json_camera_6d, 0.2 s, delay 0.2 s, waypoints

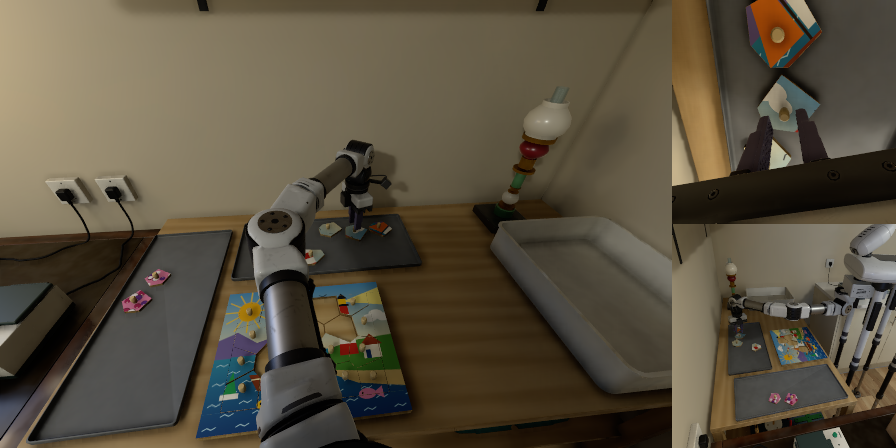R 59 -5 831, 0 78 62, 38 58 -72, 27. Base. Camera 560, 0 -78 -62
{"arm": {"position": [0.059, -0.005, 0.831], "rotation": [0.924, -0.236, 0.302, 0.383, 0.577, -0.721], "gripper": 0.027}, "base": [0.000, 0.000, 0.000]}

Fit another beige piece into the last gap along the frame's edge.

{"arm": {"position": [0.058, 0.012, 0.845], "rotation": [0.920, -0.245, 0.307, 0.393, 0.575, -0.717], "gripper": 0.000}, "base": [0.000, 0.000, 0.000]}
